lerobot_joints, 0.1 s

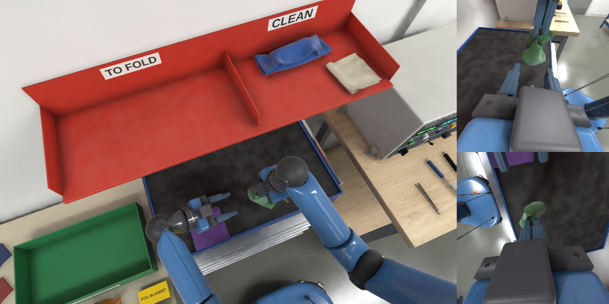R joints -22 26 99 6 -111 -66, 558 -5 167, 17 17 -97, 99 0 17, 6. L joints 12 21 77 70 -101 -94, 565 106 149, 5 -93 -36, -99 0 -14, 50. Torso joints 844. Base. Camera 345 178 991, 42 -15 -90, -37 -93 -2
{"right_j1.pos": -21.6, "right_j2.pos": 25.6, "right_j3.pos": 98.6, "right_j4.pos": 5.7, "right_j5.pos": -111.4, "right_j6.pos": -66.3, "right_grip.pos": 7, "left_j1.pos": 11.6, "left_j2.pos": 21.0, "left_j3.pos": 77.0, "left_j4.pos": 69.6, "left_j5.pos": -100.9, "left_j6.pos": -94.2, "left_grip.pos": 54, "t1.pos": 844.4, "forward.pos": 0.0, "left.pos": 0.0, "turn_left.pos": 0.0}

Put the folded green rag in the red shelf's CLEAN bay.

{"right_j1.pos": -23.3, "right_j2.pos": 27.5, "right_j3.pos": 95.1, "right_j4.pos": 1.5, "right_j5.pos": -113.1, "right_j6.pos": -66.2, "right_grip.pos": 0, "left_j1.pos": 11.9, "left_j2.pos": 22.3, "left_j3.pos": 71.4, "left_j4.pos": 71.5, "left_j5.pos": -100.6, "left_j6.pos": -96.8, "left_grip.pos": 54, "t1.pos": 844.4, "forward.pos": 0.1, "left.pos": 0.0, "turn_left.pos": 0.0}
